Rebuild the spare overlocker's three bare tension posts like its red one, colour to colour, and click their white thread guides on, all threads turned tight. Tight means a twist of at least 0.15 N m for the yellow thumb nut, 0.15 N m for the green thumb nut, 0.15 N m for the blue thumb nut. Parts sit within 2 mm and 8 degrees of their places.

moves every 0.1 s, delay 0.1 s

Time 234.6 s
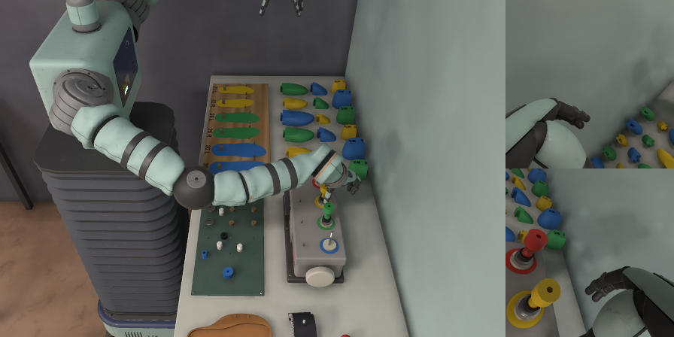C544 R560711448500600500583500556066t519499605i520578605m506578605e473663412 L520630539500600500400500502081t513510603i518411604m503410605e464600605

R501499485t490504500
R495499486t496499500
R489498488t499495500
R485498493t502494500
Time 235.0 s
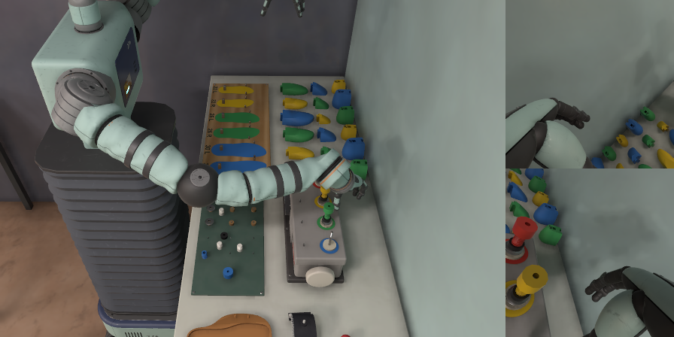C544 R561712442500600500583500556059t509507605i520578605m506578605e471663409 L521630539500600500400500502081t513510603i518411604m503410605e464600605

R484498500t504492499
R486498506t506492499
R490498511t509494500
R495498515t509497500
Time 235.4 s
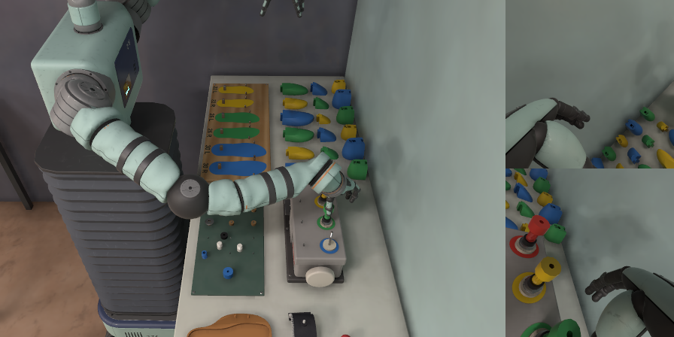C544 R556712441500600499583500556067t507498604i520578605m506578605e468664404 L521630538500600500400500502081t513510603i518411604m503410605e464600605

R502498515t509501501
R508499514t506504501
R513499509t503506501
R514498503t499508501
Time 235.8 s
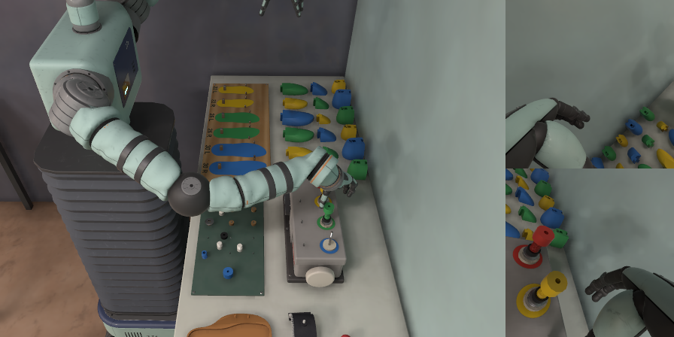C544 R557712447500600500583500556071t518494604i520578605m506578605e471664409 L520630539500600500400500502081t513510603i518411604m503410605e464600605

R511498496t496508501
R506499490t493506500
R500499486t492503500
R495499485t491500500
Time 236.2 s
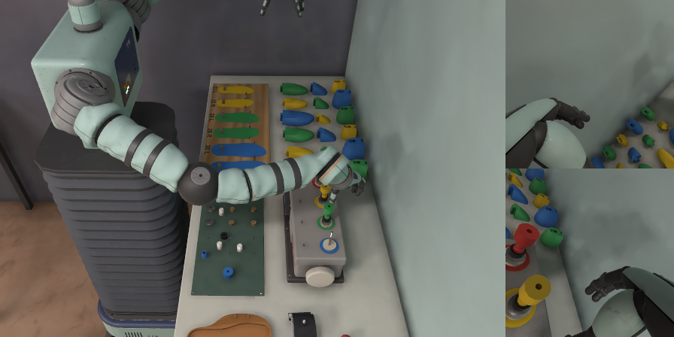C544 R562712445500600500583500556060t519505605i520578605m506578605e473663412 L521630539500600500400500502081t513510603i518411604m503410605e464600605

R489500488t492496500
R485500491t494492499
R484500497t499487499
R484499504t503486499
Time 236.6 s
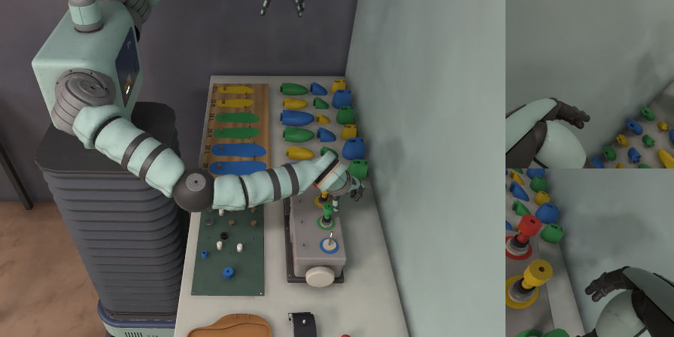C544 R559712441500600499583500556056t506509604i520578605m506578605e469664406 L521630539500600500400500502081t513510603i518411604m503410605e464600605

R488498511t507488500
R495498515t509493500
R502498515t509498500
R508499514t508502501
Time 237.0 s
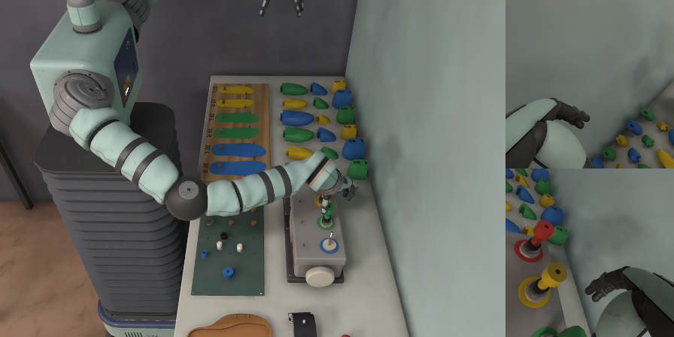C544 R555712444500600499583500556073t509493603i520578605m506578605e469665406 L520630538500600500400500502081t513510603i518411604m503410605e464600605

R512499510t505506501
R513499504t500508501
R511499496t496509501
R507499490t493507501
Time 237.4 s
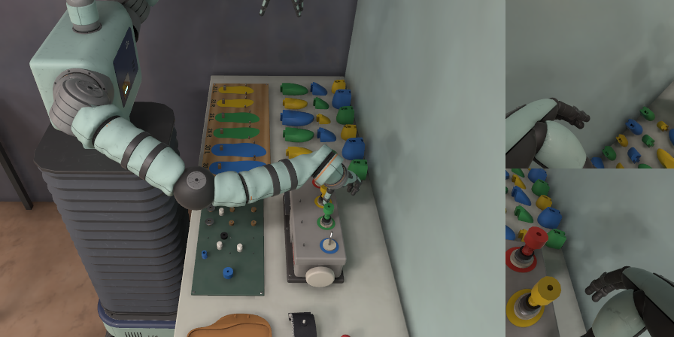C544 R560712447500600500583500556068t521497604i520578605m506578605e473664412 L521630539500600500400500502081t513510603i518411604m503410605e464600605

R501499486t491504501
R495498485t490501500
R489499487t491497499
R484500491t494492499
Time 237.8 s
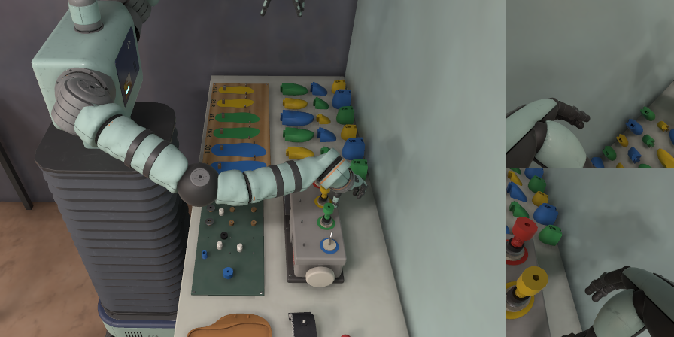C544 R561712443500600500583500556055t513510605i520578605m506578605e471664410 L521630539500600500400500502081t513510603i518411604m503410605e464600605

R483500497t498488499
R485499503t502487499
R490498505t506490500
R495498504t508494500
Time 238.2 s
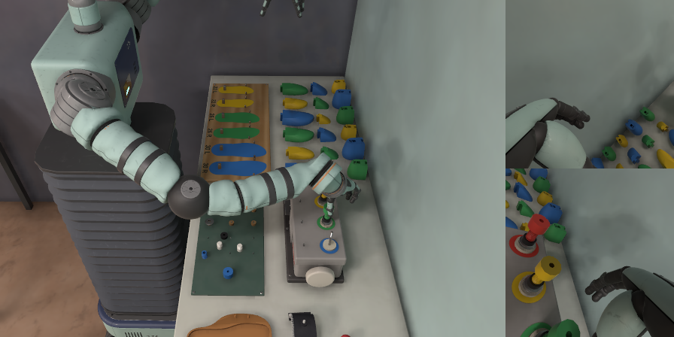C544 R556712441500600499583500556066t505499603i520578605m506578605e468665405 L521630538500600500400500502081t513510603i518411604m503410605e464599605

Rt508498500
Rt503503501
Rt501504501
Rt500506501
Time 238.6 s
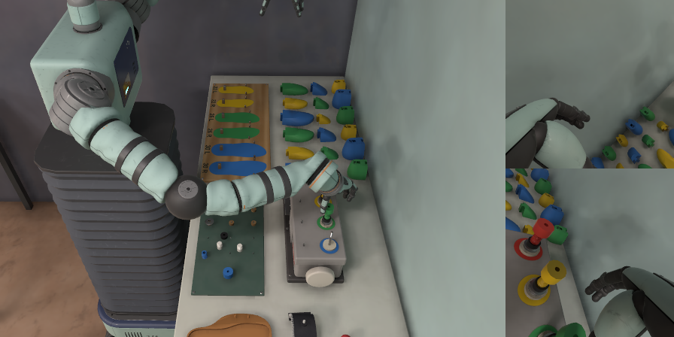C544 R555712442500600499583500556070t513496604i520578605m506578605e468665405 L521630539500600500400500502081t513510603i518411604m503410605e464600605

R498498503
R498499509t500507501
R501499514t501507501e506497507
R506498515t502508501
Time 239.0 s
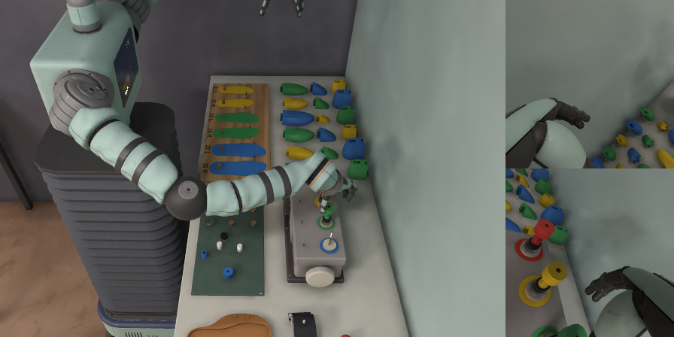C544 R555712444500600499583500556070t511495604i520578605m506578605e468664406 L520630538500600500400500502081t513510603i518411604m503410605e464600605

R511498511t501511501
R514499505t498512501
R513499498t495510501
R509499492t494506500
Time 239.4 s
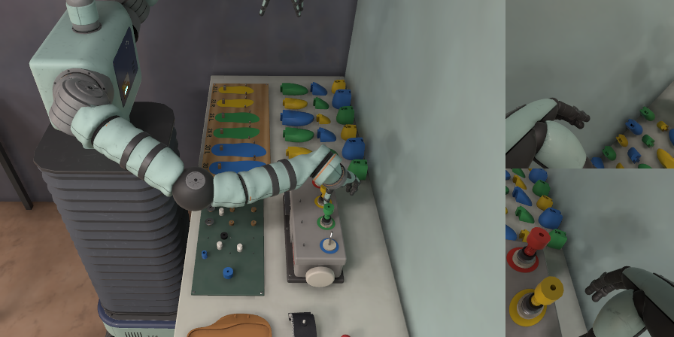C544 R560712447500600500583500556061t516504605i520578605m506578605e473663412 L521630539500600500400500502081t513510603i518411604m503410605e464600605

R503499488t497498500
R496498487t499495500
R491498489t500494500
R486498492t501492499
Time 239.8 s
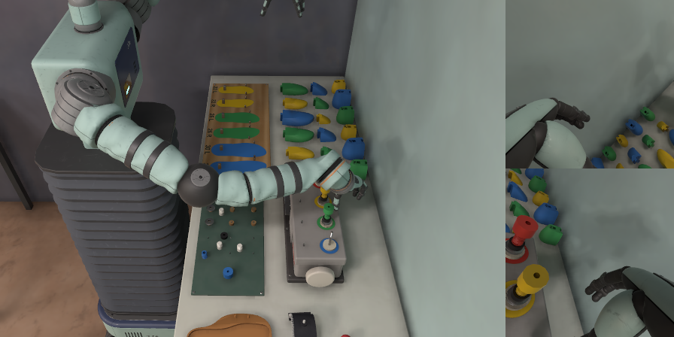C544 R561712443500600500583500556057t511508605i520578605m506578605e472663410 L521630539500600500400500502081t513510603i518411604m503410605e464599605

R484499497t503489499
R484499502t506488499
R487498509t509490499
R492498514t510494500
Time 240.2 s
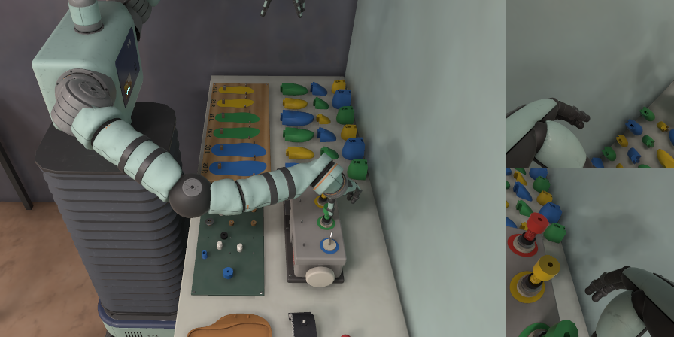C544 R556713441500600499583500556067t508498604i520578605m506578605e468664405 L521630538500600500400500502081t513510603i518411604m503410605e464599605

R499498516t509499500
R507498515t507502501
R512499510t503504501
R513499503t499505501
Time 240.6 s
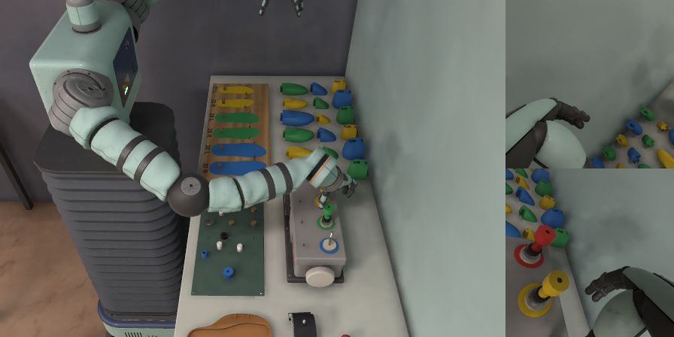C544 R557712447500600500583500556071t519494604i520578605m506578605e471664409 L520630539500600500400500502081t513510603i518411604m503410605e464600605

R510499496t497505501
R507498491t494506500
R502499487t492504500
R496499485t490501500
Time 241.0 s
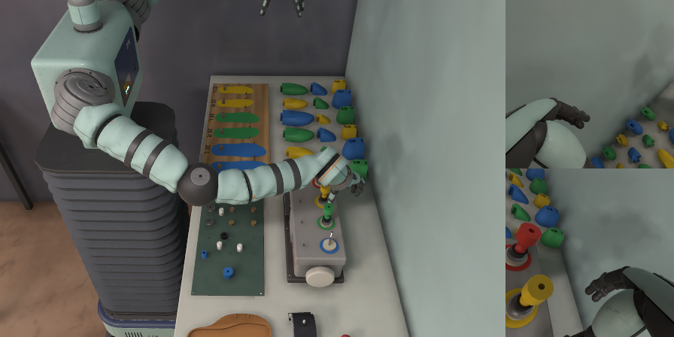C544 R562712446500600500583500556062t521503605i520578605m506578605e473663412 L521630539500600500400500502081t513510603i518411604m503410605e464600605

R491500486t490497500
R486500489t491491499
R483500490t495487499
R482500489t500484499
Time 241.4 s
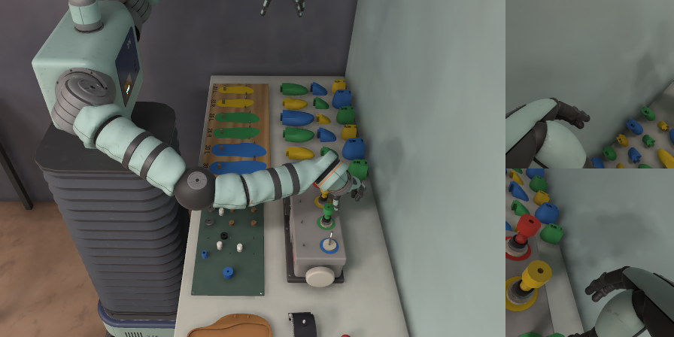C544 R559712441500600499583500556055t507511605i520578605m506578605e469664406 L521630539500600500400500502081t513510603i518411604m503410605e464599605

R481499492500495500500t504486499
R479499497500486500500t504495500
R483499501500479500500t504501500
R491500501500477501500t503504501
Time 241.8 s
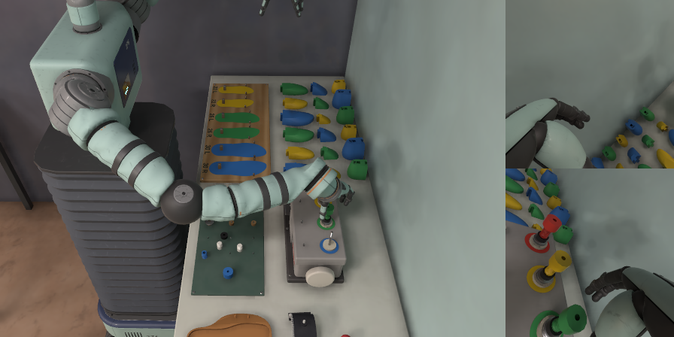C544 R551713438500600499574500567069t510496604i520578605m506578605e465666402 L520630538500600500400500502081t513510603i518411604m503410605e464600605

R498499501501482501500
hold
Rt501501500
R497498500
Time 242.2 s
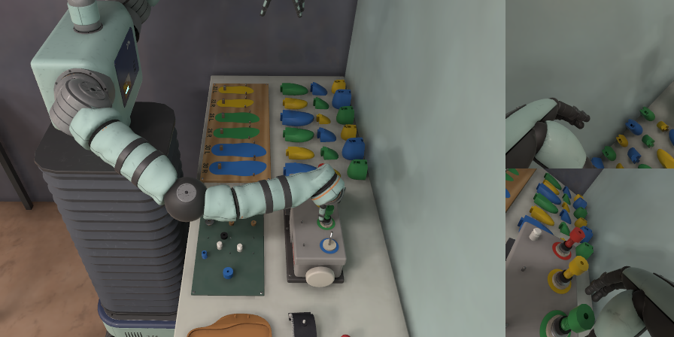C544 R550713439500600500559500581065t512500605i520578605m506578605e467666404 L521630539500600500400500502081t513510603i518411604m503410605e464600605

hold
Rt500504500i500494500m500495500
Rt500510500i500489500m500489500
Rt500512500i500488500m500488500
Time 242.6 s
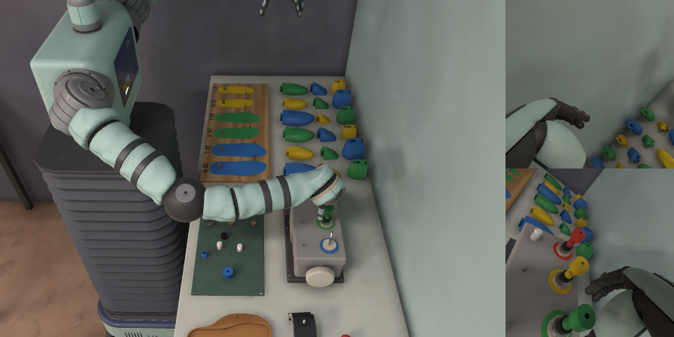C544 R550713438500600500559500581061t513502605i520575605m506576605e467666404 L520630539500600500400500502081t513510603i518411604m503410605e464600605

Rt500511500i500488500m500488500
Rt500510500i500488500m500488500
Rt500510500i500488500m500487500
Rt500510500i500494500m500489500
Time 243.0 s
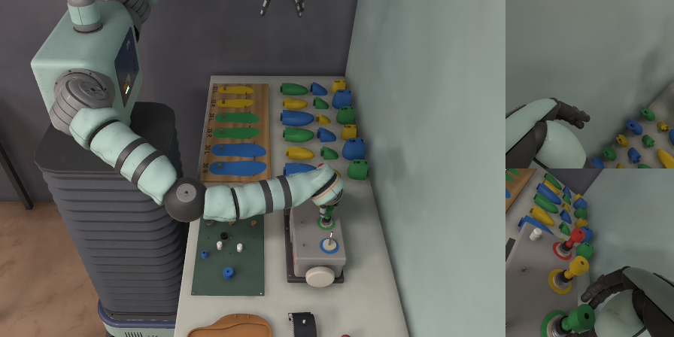C544 R550713438500600500559500581032t513515605i520560605m506561606e467666404 L521630539500600500400500502081t513510603i518411604m503410605e464600605

Rt500510500i500494500m500494500
Rt500502499i499498499m500498498
Rt501513496i499492498m499492496
Rt502520492i498489496m499489494
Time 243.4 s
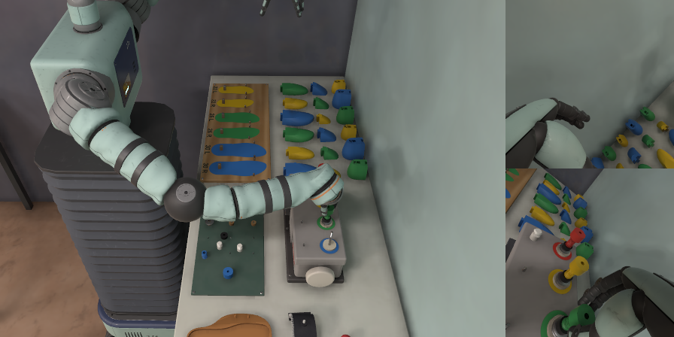C544 R550713438500600500559500581021t513521605i520554605m506555605e467666404 L521630539500600500400500502081t513510603i518411604m503410605e464600605

Rt502520493
Rt502521493i498488497m500488496
hold
Rt500521494
Rt500521493
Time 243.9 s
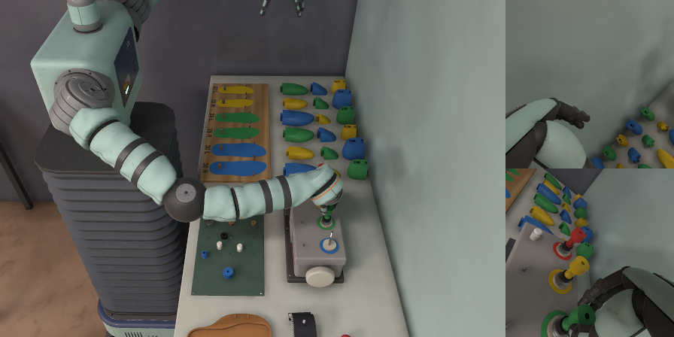C544 R550713439500600500559500581018t514522604i520552606m506553605e467666404 L521630539500600500400500502081t513510603i518411604m503410605e464600605

hold
hold
hold
hold
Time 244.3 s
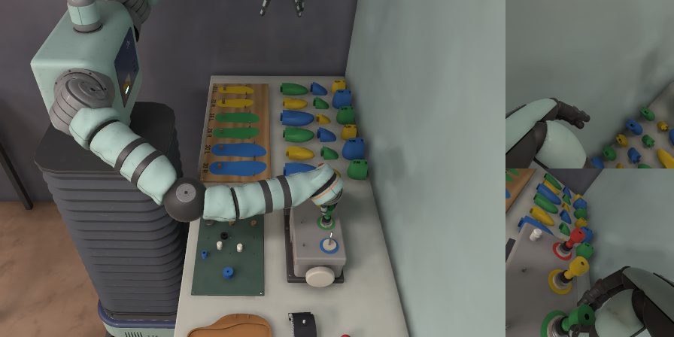C544 R550713439500600500559500581018t513522604i520552606m506553606e467666404 L521630539500600500400500502081t513510603i518411604m503410605e464600605

R498498500499505500500
R499498500499514500500
R499498499500521500500t502523492i498489496m499488495
R499498499500526499500
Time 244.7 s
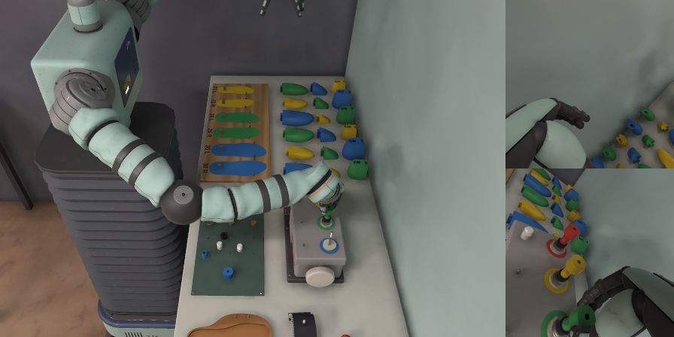C544 R550713439500600500573501568018t512522604i520552606m506554606e465665401 L521630539500600500400500502081t513510603i518411604m503410605e464600605

R499498499500530499500t503526490i498488495m498486493
R499498499500532500500t504529488i498486494m498484492
R499498499500534500500t505530488
R499498499500534500500
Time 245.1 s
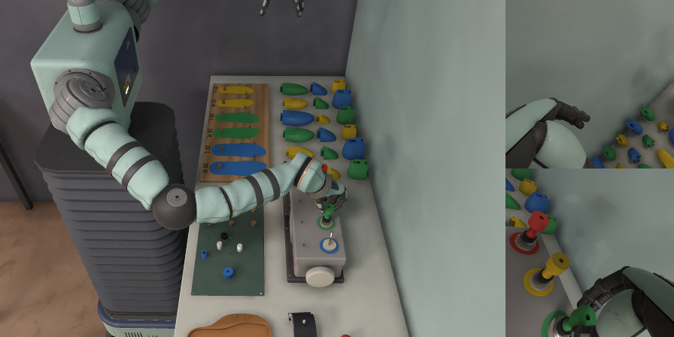C544 R550713439500600500596500527017t511523604i521551605m505554605e462664398 L521630539500600500400500502081t513510603i518411604m503410605e464600605

R499497499500533500500
R499497499500532500500t506527490i497489496m499485493
R498498499499529499500t506522492i497491496m500487494
R498497499499525499500t507524491i497490496m500486494
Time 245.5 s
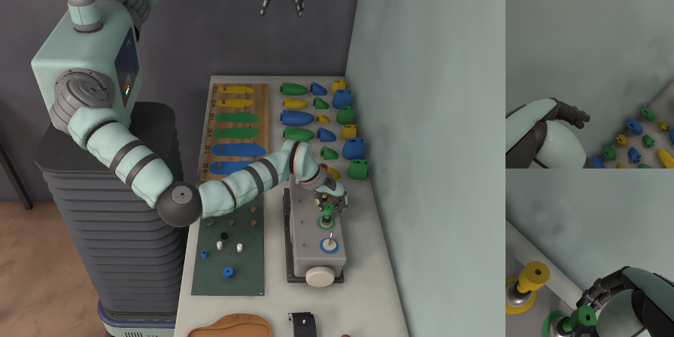C544 R550713439500600500598500480017t510523604i521551605m505554606e465665401 L521630539500600500400500502081t513510603i518411604m503410605e464600605

R498497499500518500500t507526490i497488495m500484493
Rt508528488i497487495m498483492
R498497499500502500500t508529488i497486495
Rt509529488
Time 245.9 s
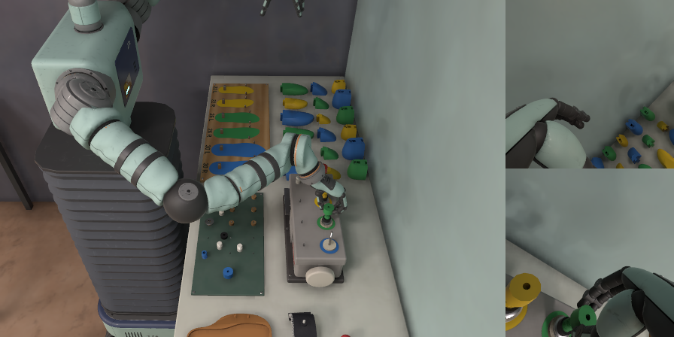C544 R550713439500600500594500465017t510523604i520551605m504554606e466666404 L521630539500600500400500502081t513510603i518411604m503410605e464599605

hold
R498498498500506500500i498486494
R498498498500517500500
R498497499500525500500e512500517
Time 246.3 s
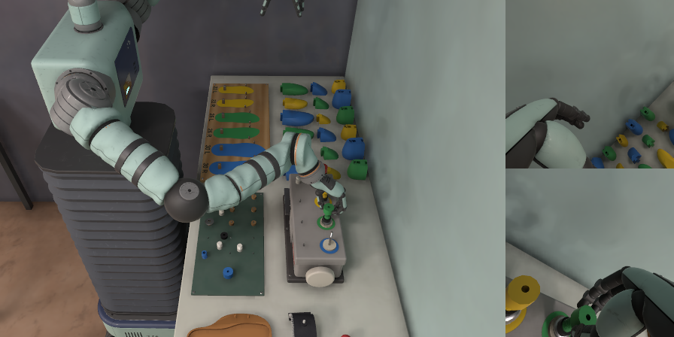C544 R550713439501600499589499454017t511523604i520551605m503554606e467667406 L521630539500600500400500502081t513510603i518411604m503410605e464599605

R498497499500527500500t508528488
R498498499500521500500
hold
R497497499
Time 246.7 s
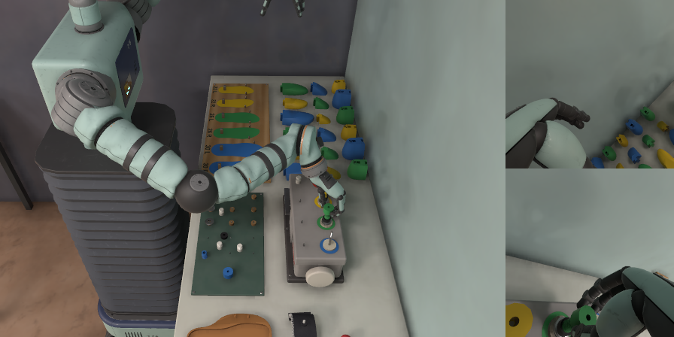C544 R551713439501600499573499431016t510523604i520550605m503554606e471667411 L521630539500600500400500502081t513510603i518411604m503410605e464600605

R497497499500501501500
hold
hold
R497498499501512500500
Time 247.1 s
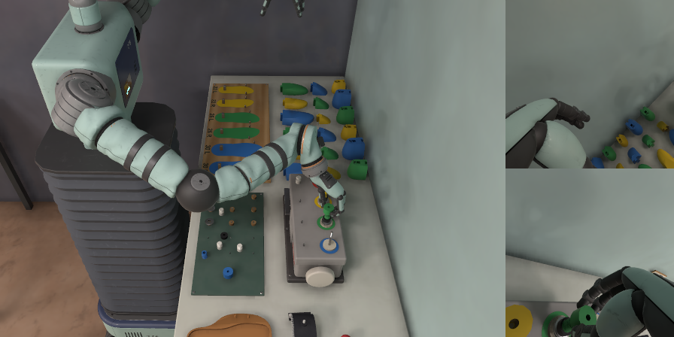C544 R551713439500600499572499431016t510523604i520550605m503554606e471667412 L521630539500600500400500502081t513510603i518411604m503410605e464600605

R497498499501523500500t509529487i497486494m501482491
R497497500500526500500
R497497500500525500500
R497497499500516500500
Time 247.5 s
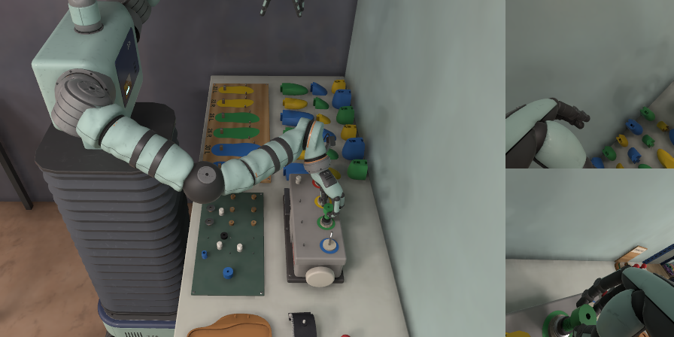C544 R550713439500600500544500410015t508524603i521550605m501553605e475668421 L521630539500600500400500502081t513510603i518411604m503410605e464600605

R497497499t512527488i496485493
hold
hold
R497497499500512501500
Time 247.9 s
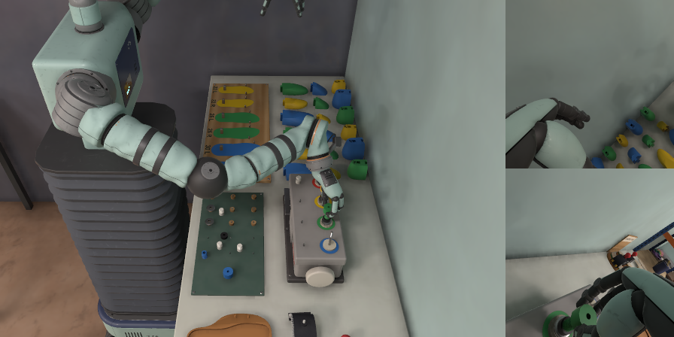C544 R550713439501600499540499408014t508524603i521550605m500553605e475668422 L521630539500600500400500502081t513510603i518411604m503410605e463600605

R497497499500522501500
R497497500500525500500t513527489m504484492
R497497500500524500500
R496497500501516500500
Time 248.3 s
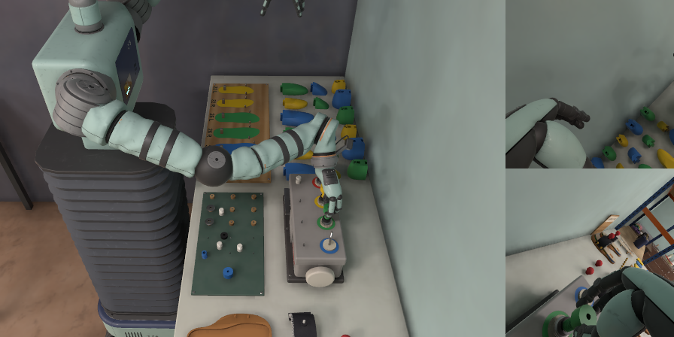C544 R550713438500600499507499400015t508524603i522550604m505554606e479666433 L521630539500600500400500502081t513510603i518411604m503410605e464600605

Rt515525490i495486494m500485493
Rt515523491m499486493
Rt516521492i495487495m499486494
R497498500500500500500t513516496i497490497m500490496
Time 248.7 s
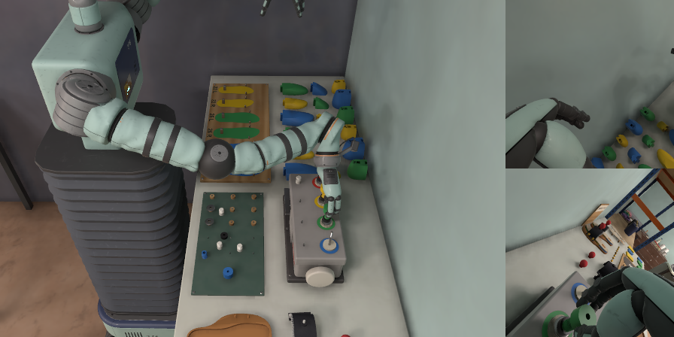C544 R551713438500600499503499400016t508524603i521551605m505555606e480666434 L521630539500600500400500502081t513510603i518411604m503410605e464600605

R497498500500496500500t504505499i499497499m500496499
R497498500501492500500t499500500i500501500m501500500
R497498500501491500500t499499500m500501500
R497498500500491500500t500498500i500502500m500502500e498499490
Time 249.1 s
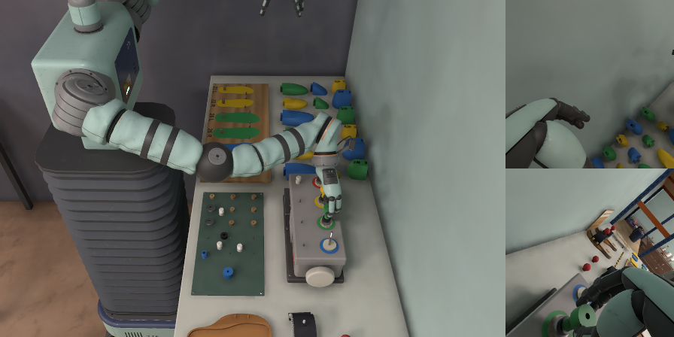C544 R550713438500600499513499401020t507522604i522552605m505556606e478667431 L521630539500600500400500502081t513510603i518411604m503410605e464600605

R498499500500492500500t500498499i500502499
R498498500501493501500t501495499i500506499m500505499
R497498500501494501500t503491500i499513500m500510499
R498499500500494500500t504492501i498514500m500508499
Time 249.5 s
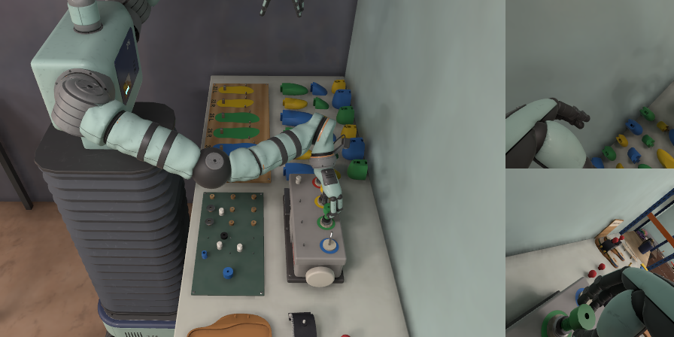C544 R550713438500600500524500403030t508518603i522559605m505561606e477667427 L521630539500600500400500502081t513510603i518411604m503410605e464600605

R499499500500487500500t504495501i498508500
R499498500500478500500i499502500
R498498499500472500500
R498498499501467500500
